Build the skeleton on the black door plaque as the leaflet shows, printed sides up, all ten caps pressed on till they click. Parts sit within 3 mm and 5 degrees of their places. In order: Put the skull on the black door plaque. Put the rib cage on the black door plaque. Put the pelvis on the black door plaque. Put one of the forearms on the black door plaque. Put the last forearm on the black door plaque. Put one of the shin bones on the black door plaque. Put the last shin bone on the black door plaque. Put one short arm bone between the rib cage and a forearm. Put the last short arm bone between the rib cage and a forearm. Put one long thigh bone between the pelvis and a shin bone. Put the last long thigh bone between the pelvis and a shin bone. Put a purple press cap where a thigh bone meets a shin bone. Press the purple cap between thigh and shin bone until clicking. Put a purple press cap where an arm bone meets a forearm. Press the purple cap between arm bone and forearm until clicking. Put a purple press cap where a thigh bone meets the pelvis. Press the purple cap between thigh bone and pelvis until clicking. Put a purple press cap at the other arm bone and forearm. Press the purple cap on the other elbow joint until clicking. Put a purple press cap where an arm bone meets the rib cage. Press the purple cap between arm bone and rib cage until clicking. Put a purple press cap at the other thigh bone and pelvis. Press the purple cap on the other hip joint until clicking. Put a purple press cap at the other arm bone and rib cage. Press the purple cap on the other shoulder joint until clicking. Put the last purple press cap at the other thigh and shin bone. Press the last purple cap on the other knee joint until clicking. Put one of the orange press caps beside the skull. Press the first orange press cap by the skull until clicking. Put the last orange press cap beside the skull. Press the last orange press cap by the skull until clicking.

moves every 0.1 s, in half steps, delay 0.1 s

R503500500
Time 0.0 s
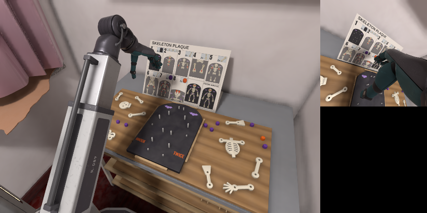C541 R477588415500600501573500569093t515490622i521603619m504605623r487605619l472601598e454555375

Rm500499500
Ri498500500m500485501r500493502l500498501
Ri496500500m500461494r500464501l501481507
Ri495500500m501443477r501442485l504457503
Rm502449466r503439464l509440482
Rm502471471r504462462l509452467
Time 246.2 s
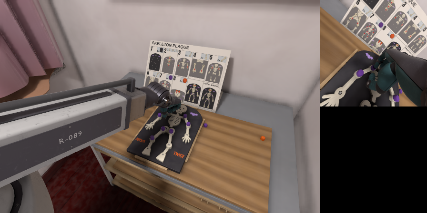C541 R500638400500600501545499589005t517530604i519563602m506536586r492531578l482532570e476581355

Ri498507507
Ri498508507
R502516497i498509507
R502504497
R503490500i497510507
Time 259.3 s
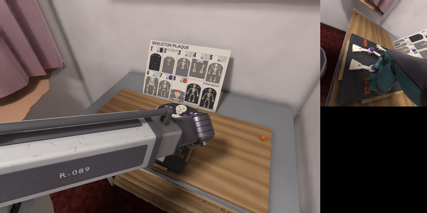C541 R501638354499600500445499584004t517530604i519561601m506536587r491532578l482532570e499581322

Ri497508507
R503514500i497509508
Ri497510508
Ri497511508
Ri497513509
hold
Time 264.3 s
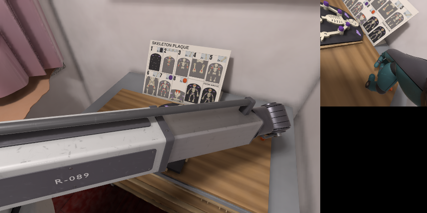C541 R568635362498600500505500600009t518528604i518567605m507536586r492531578l482532570e546580326

R618530511500532497500
R599534510500526497500
R574530506500520497500
R545520503500512497500
R520512502500506497500
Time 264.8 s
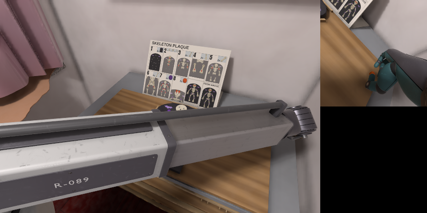C541 R594641364499600500528500596009t518528604i518567605m507536586r492531578l482532570e566586329

R506506502
R502502501501502498500
hold
hold
hold
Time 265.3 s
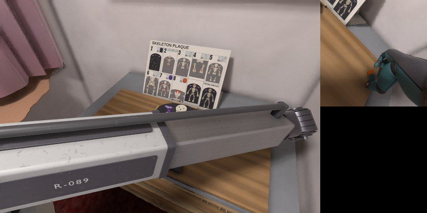C541 R595642365500600501530499596009t518528604i518567605m507536586r492531578l482532570e568587329

hold
hold
R499500502
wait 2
R500500500
hold
R500502500
R502512501
R503520502
R503526502498498499500
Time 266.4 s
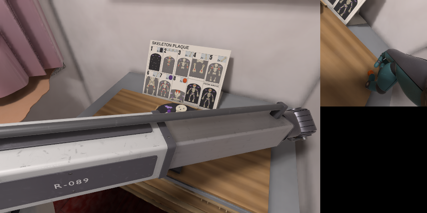C541 R595644365500600501530500596009t518528604i518567605m507536586r492531578l482532570e568589329

R502524501t500502500i500498500
R500520500500500500500t500505500i501495500
R500514500
Ri501496500
Rt500502500i501496500
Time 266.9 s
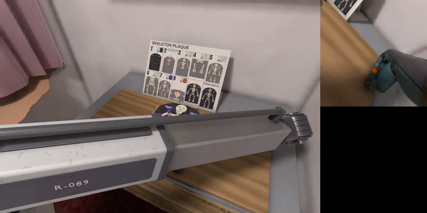C541 R596648365500600501529499596004t518532604i518565605m507536586r492531578l482532570e568592329

Rt500502500i500496500
R498510496t500502500
Rt500503500i500496500
hold
Rt500499499i500499500r500500499
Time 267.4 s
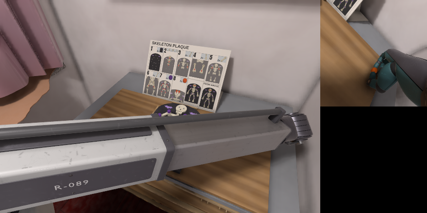C541 R596648365500600501529499596001t518535604i518564604m507536586r492531578l482532570e568592329

Rm500499498r500499497l500500498
R500508497t500499499i500498500m500498496r500499496l501500497
R500502497r500499496
R500494497m500499497r500499497
R500484497
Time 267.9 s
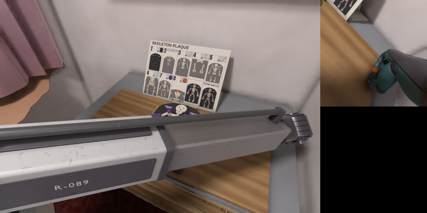C541 R596648365500600501529499596001t518534603i518564604m507535583r492531575l482532567e568592329

R500472500t500501500r500500498
R496460502
R490452507
R469458519499502502500i500499499
R447468533500504500500
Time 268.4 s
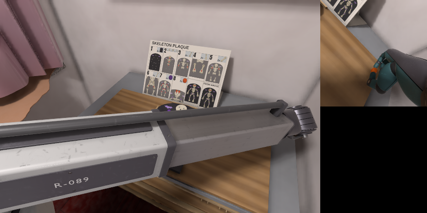C541 R594639366500600500529500596000t518534604i518563605m507535582r492530574l483532566e565583331

R421480549500506500500l501500500
R400488561500506500500
R388496570500506500500i500499500
R381498572500508500500t500501499
R380498571500508500500
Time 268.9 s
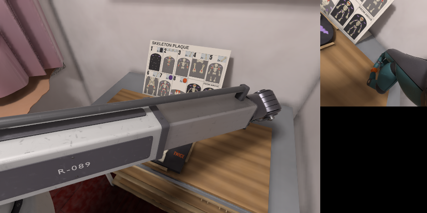C541 R573635379500600500534500594000t518534604i518563604m507535582r492530574l483532566e545580341

R379498573502506501500
R381500573500506503500
R381502573499508502500
R384504569500508500500
R392506565502506501500
